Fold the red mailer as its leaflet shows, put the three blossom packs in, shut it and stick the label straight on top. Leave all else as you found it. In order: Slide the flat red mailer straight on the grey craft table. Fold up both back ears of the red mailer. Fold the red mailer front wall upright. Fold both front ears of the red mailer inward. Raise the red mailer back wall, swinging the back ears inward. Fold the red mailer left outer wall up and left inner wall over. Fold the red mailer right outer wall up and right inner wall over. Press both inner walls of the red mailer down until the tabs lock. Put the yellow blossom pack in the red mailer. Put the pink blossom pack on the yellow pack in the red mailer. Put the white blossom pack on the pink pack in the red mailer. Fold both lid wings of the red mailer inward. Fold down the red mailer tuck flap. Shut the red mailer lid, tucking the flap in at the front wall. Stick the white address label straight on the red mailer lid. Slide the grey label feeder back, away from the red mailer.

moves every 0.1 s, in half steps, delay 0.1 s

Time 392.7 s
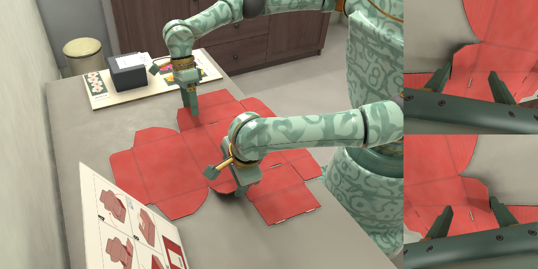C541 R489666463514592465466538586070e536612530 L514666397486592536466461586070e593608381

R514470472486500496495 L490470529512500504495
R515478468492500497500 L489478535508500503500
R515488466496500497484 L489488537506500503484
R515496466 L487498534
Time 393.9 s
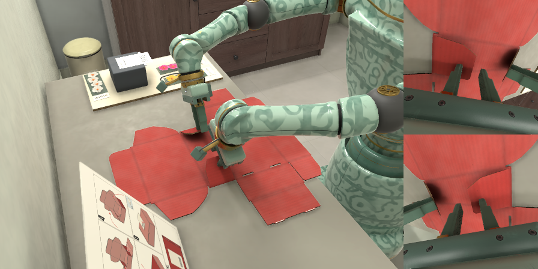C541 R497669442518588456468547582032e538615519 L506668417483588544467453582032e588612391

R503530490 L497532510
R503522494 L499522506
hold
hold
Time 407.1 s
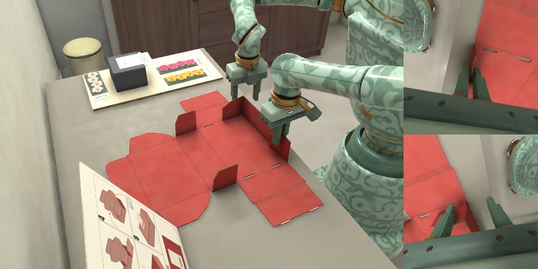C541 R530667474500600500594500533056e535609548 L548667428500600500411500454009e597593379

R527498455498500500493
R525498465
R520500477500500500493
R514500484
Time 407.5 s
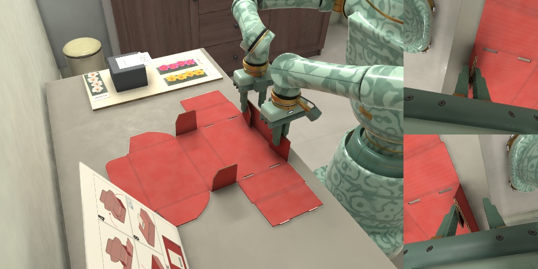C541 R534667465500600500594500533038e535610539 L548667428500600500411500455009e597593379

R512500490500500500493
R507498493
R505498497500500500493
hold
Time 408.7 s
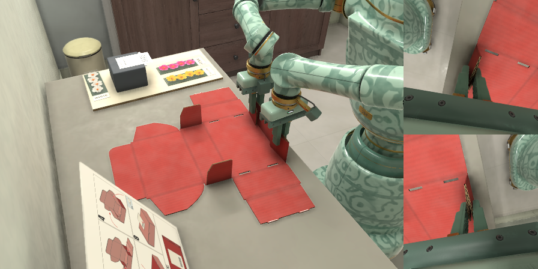C541 R536667463500600500594501533010e535610536 L548667428500600500410500456009e597593379

R504500501500498498497
R504498501500498500520
R504496503
R504488503
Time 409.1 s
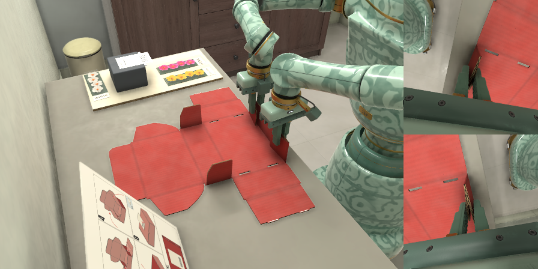C541 R536667463500600500594500533028e535610536 L548667428500600500410500456009e597593379

R500464500
R498438500
R496432497
R486446496500500502504
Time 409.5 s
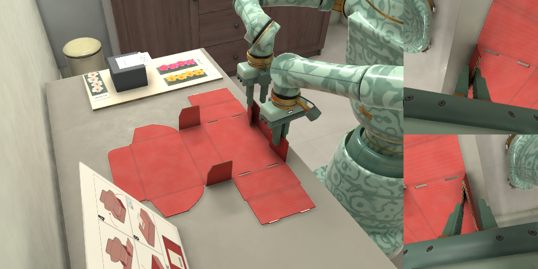C541 R536658463500600499594500534030e535606536 L547667428500600500411500455009e597593379

R459472488497502508500
R432498482496502514500
R434520484496502514500
R452534495497502510500
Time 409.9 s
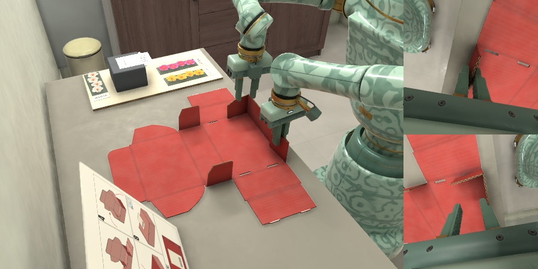C541 R525654460494600498594507533034e535601534 L548667428500600500411500455009e597593379

R470540512
R480540525
R487526533
R489508535500500502500
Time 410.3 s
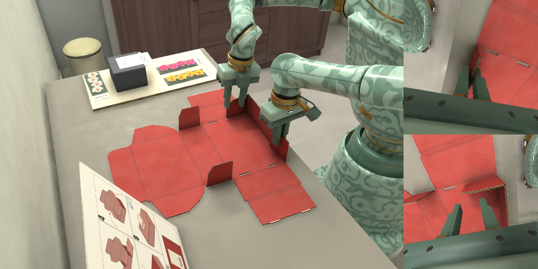C541 R519662463491600497594510532034e535606536 L548667428500600500411500455009e597593379

R495492521
R499478506
R502454498
R501436496500494500500
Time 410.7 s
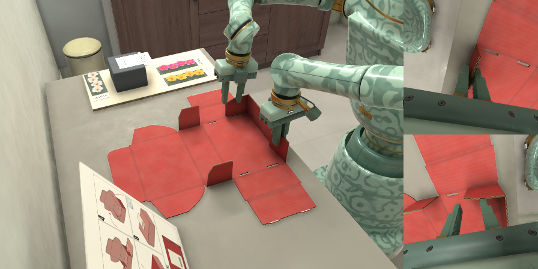C541 R518660467490599497594511532034e535605541 L548667428500600500411500455009e597593379

R489442492502472500500
R473462492506446501500
R459478490510420503500
R447484486509404505504
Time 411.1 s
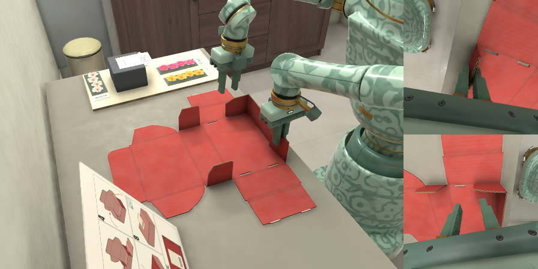C541 R514650465491600497582509557034e536598539 L548667428500600500411500455009e597593379

R441490485509404505500
R439498487509408507504
R435510487510408514500
R429520486510406518503
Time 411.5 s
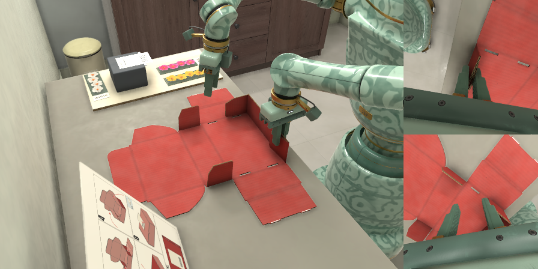C541 R499649462488599497516505599042e537594530 L548667428500600500411500455009e597593379

R433528486508418517500
R441536489506436515500
R459544492503462510500
R475552492501484504495
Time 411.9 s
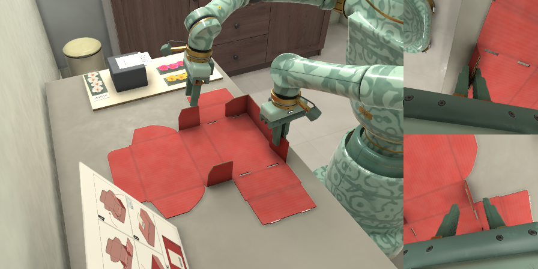C541 R487655460481598494471500596045e537597525 L548667428500600500411500455009e597593379

R485554494
R490552497500500502493
R496538499
R498522500500502502493
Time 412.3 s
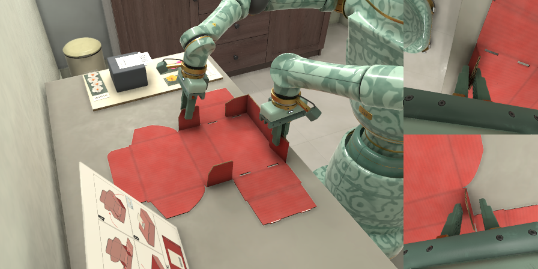C541 R484666459481598494467500594033e537604521 L548667428500600500411500455009e597593379

R498508500
R500502500500500500493
hold
R502498500500500500493
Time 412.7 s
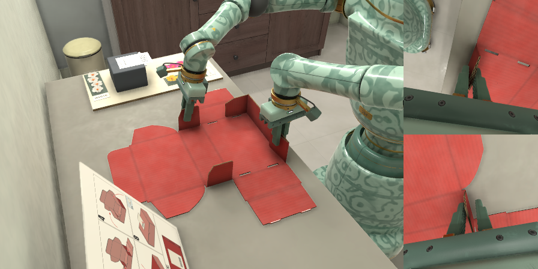C541 R484668459480598494468500595019e537606521 L548667428500600500411500455009e597593379

hold
R502498500500500500496
hold
R500498502500500500497
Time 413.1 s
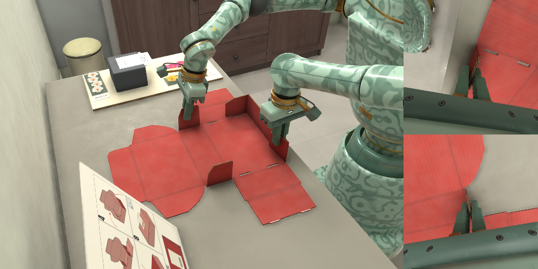C541 R484668458481598494468500595006e537606521 L547667428500600500411500455009e597593379

hold
hold
hold
R495498503
R496496501502500502500
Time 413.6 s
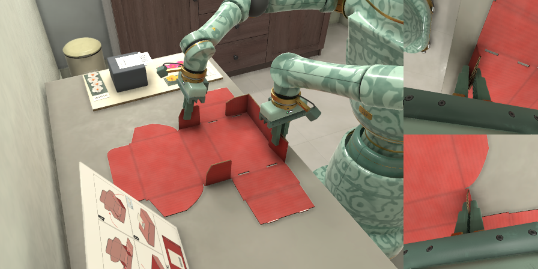C541 R485668458481598493467501594002e537606521 L547667428499600500411499455009e597593379

R496494501
R499490504
R509484507499500504500
R519482511499500506500
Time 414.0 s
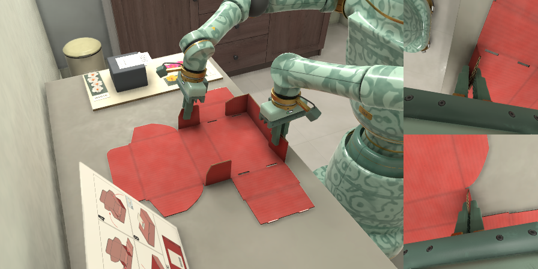C541 R484668458481598493466500594002e537606521 L547666428499600500411499455009e597593379

R527482512499500508500
R533484509497500510500
R537484507496498512500
R543486508494496511500
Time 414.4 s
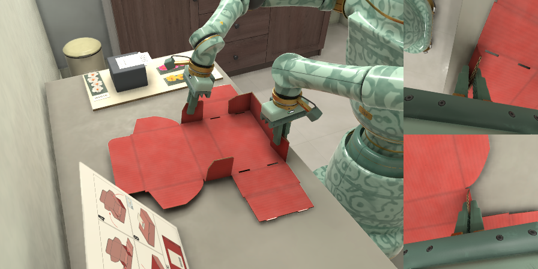C541 R488664461471595491468499595002e535602532 L548666428500600501410500456009e597593378

R548492507495496509508
R552498505493494507500
R549502507495494507500
R545506509495494507500
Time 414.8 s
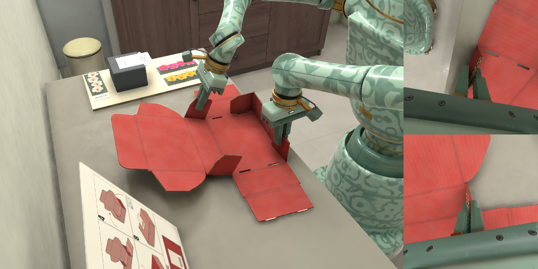C541 R494663463461591488469499595003e535601539 L549666428501600500410501457009e597593379

R542508506497496504500
R540512506498496502500
R536514505
R534518505
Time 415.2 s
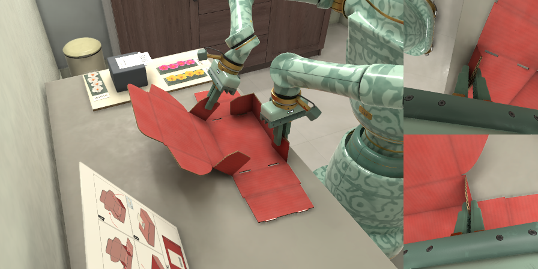C541 R501665465455588485469500595003e535602544 L549667428502600499410502457010e597593379

R528522504
R522528503503496496500
R516530500
R512532500
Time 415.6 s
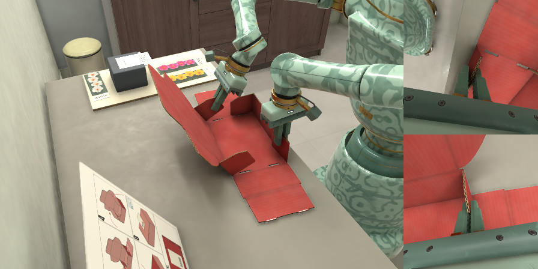C541 R505667466454587484468500595003e535603546 L549667428502600499410501457010e596593379

hold
R504518501
hold
hold
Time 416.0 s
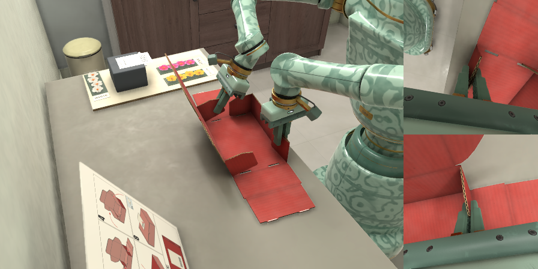C541 R506669466454588484467500595003e535604546 L548667428501600499410501456009e597593379

hold
R502514502
R504516503
R507520505501502496500
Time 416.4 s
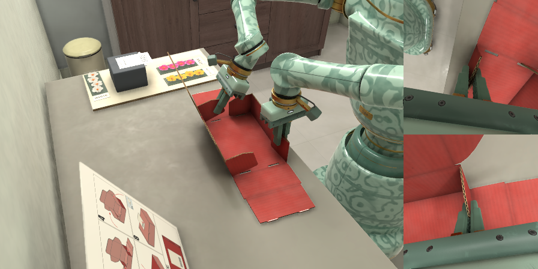C541 R506670466455588484467500594003e535604546 L548667428501600499410501456009e597593379

R509522505501504496500
R507522505503504496500
R505520505503504494500
R505518505
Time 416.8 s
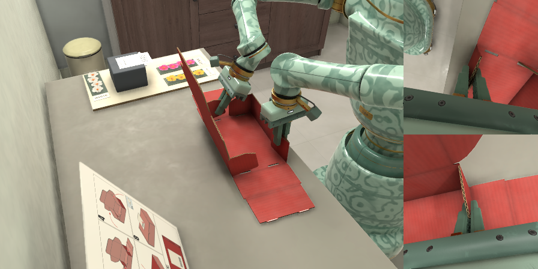C541 R508671467453587485469500595003e535605545 L548667428501600499410501456009e597593379

hold
R501514504
R501512504501502496500
hold
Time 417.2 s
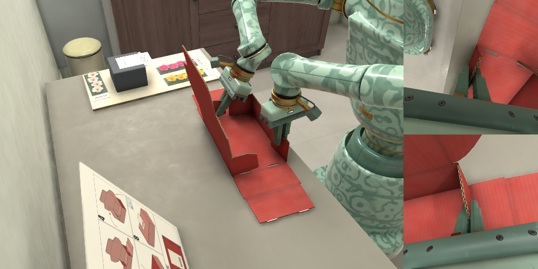C541 R508672467454588485469500595003e535605545 L548667428501600499410501456009e597593379

hold
R501512504
hold
R503512505
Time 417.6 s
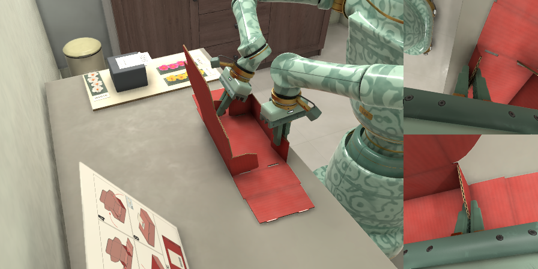C541 R508672467454587485469500595003e535605546 L548667428501600499410500456009e597593379

hold
R505510505
hold
hold
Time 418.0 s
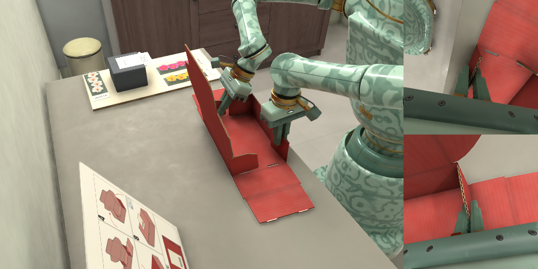C541 R508672467454587485469500595003e535605546 L548667428501600499410501456009e597593379

R503512505503502496490
hold
R505516505503502494500
R505520505
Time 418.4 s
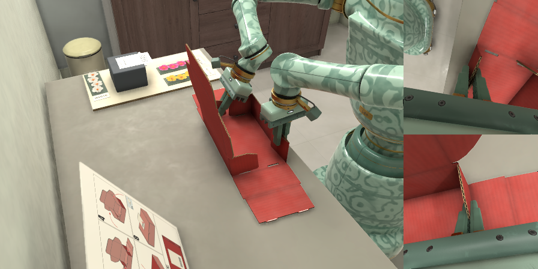C541 R508672467453587485469500595002e535605545 L548667428501600499410500456009e597593379

R505522505501502492500
R505524505504500488500
hold
hold
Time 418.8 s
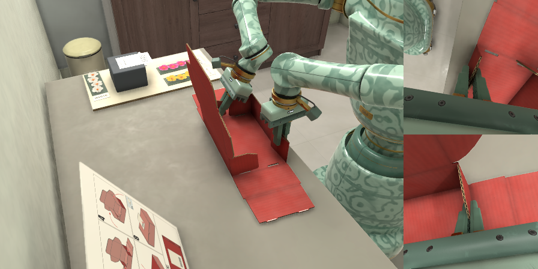C541 R508672467453587485469500595002e535605545 L548667428501600499410500456009e596593379

R505518505501502492500 L496498499502496502508
R504512503501502494500 L496496499502496502521
R502508502501500494500 L496488499
R502506502501500496500 L498472502
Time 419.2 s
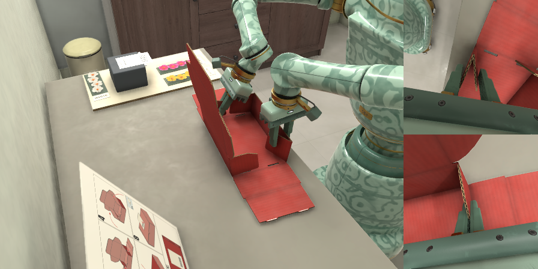C541 R508672467453587485470500595002e535605545 L548666428500600500410500455030e597593379

R502506502 L496442501
L492420499500500502500
L477440493499506504500
L459476488497514508505
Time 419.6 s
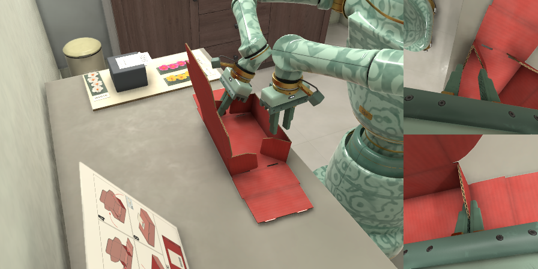C541 R508672467453587485470500595002e535606546 L546653428498600500410499455030e598587379

L441504485494520511500e485500520
L436516483494522513500e483506520
L456538482497516510500
L483556477
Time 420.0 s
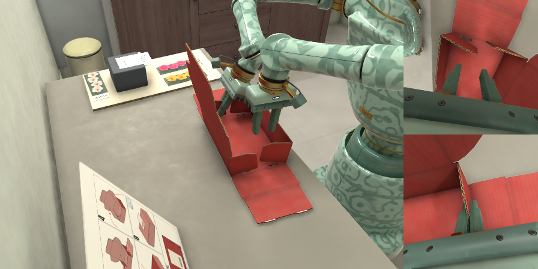C541 R509672467453587485469500595002e535605546 L534655424491600497406491468035e596586383

L503544464
L513520455
L513504466
L506494487
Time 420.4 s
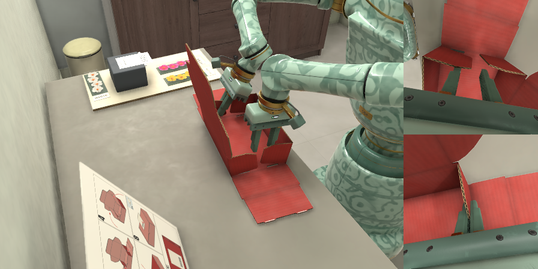C541 R509672467453587485470500595002e535605546 L535662417490599497405490470035e597591379

L500462500
L495436503498500502482
L485450492497500508500
L471482480496500516471
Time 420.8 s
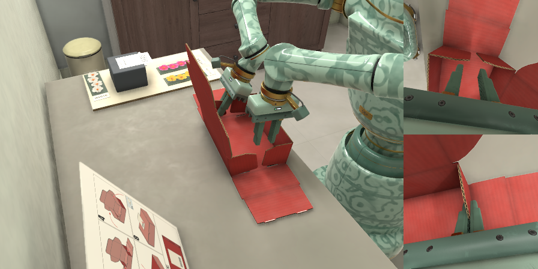C541 R509672467453587485470500595002e535605546 L535653416488599497405488470018e599587378

L460504470493500517500
L460516470494500515500
L471526480497500510500
R500506500500500498512 L484532488
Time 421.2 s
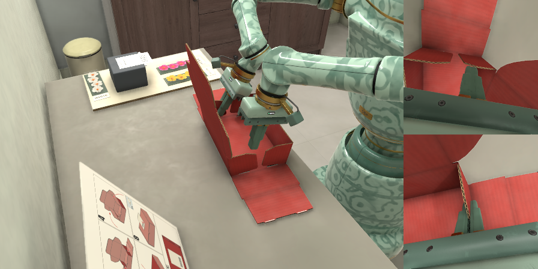C541 R509672467453587485470500595002e535605546 L527655410478597493407477471000e600587378

R500504500 L493522495
R500500500 L498510500
R500492500 L504512503
R500490500500500498500 L507516505
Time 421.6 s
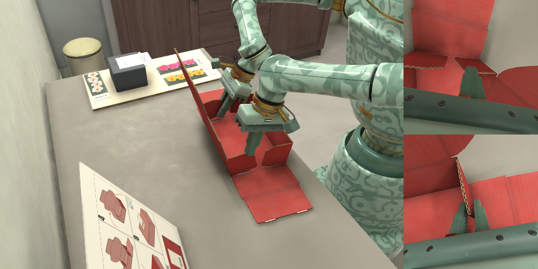C541 R509672467454587485470500595014e535606545 L525658409477597493408476470000e599590377

R498486500 L507516507
R498482500500500498486 L507518507500500500500
R498488500 L505516505
R498496500500500498500
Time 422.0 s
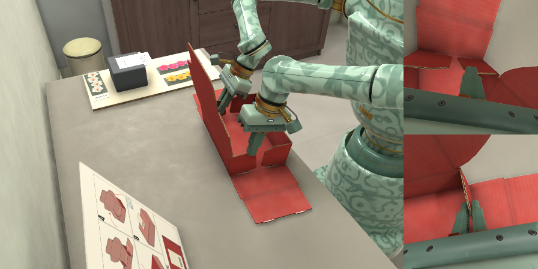C541 R508669467455588485470500595002e535604546 L527660411476597492408475470000e599591377

hold
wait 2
L504506501
R500500500 L506488499
R502502500 L513468496
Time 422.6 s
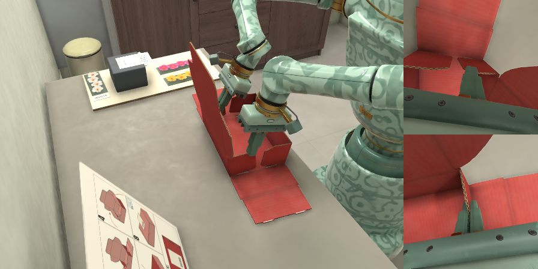C541 R508669467455588486469500595002e535604546 L527660411476597492408475470000e599590377

L520454489500506500500
L527458480502518502500
L535470465503544508500
R500502500 L543480452502570514500
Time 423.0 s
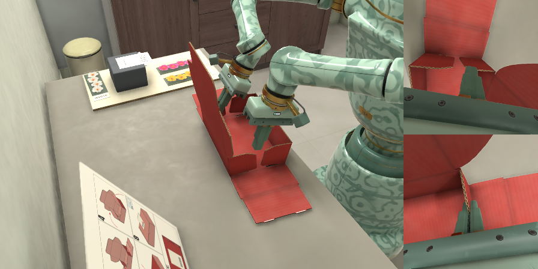C541 R508669467456588486470500595002e535604546 L530652408475597494406474476000e604587373

L550484445501588518500e600520423
Re501494496 L548488446503592519500e598524435
R500502500500500500500 L539492457502576516500
L527496469500554512500
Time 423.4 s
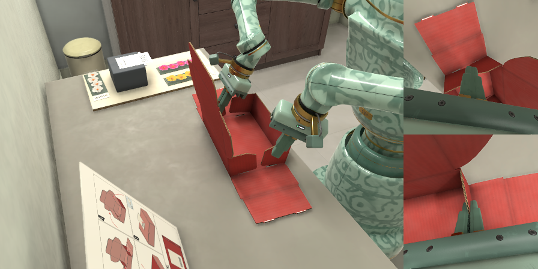C541 R508669467455588486470500595002e535603546 L540648397465593515413462531000e624590358

L514498484501530506500
hold
hold
hold
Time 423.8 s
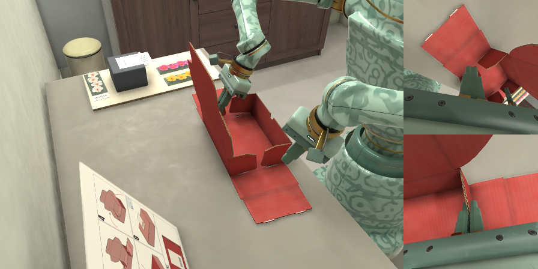C541 R508669467455588486470500595002e535603545 L544648393465590525426457551000e631593354

hold
R502506502497502508500 L501514468500516516500
R504508503496500514500 L500530433499534534500
R504506499497500510500 L501544411500544544500
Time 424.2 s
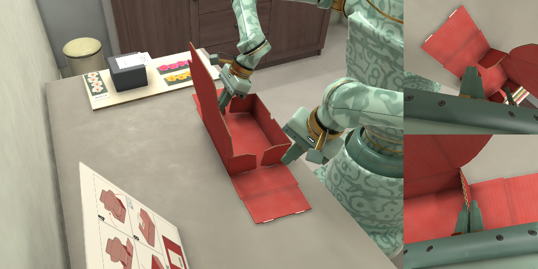C541 R508670467453587485470500595002e535603546 L544649391462589526430454555000e633595353

R502504498497500506500 L497548407501546549500
R502504500493500503500 L498554417500540544500
R502502502490500501500 L500560443497526532500
R499500504488500496500 L500564472497514518500
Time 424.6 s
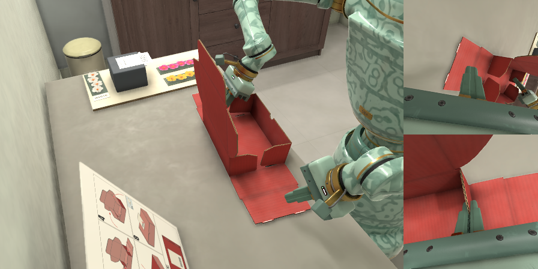C541 R509670467448584483470501595002e535604547 L543659372446573541468437571000e644609349

R499498506487500494500 L499566494499506508500
R499496506486500496500 L497554504
R499498504488500496500 L499530506
R500496500492500499500 L499512510500500500500
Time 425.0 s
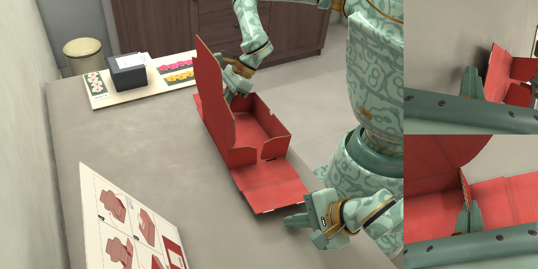C541 R509670468451584476470510595002e536606552 L543673369443569544478435573000e644616349

R500498500 L497504520
L491504531
R500500500498500500500 L488502541e486492502
L488490543502500500500
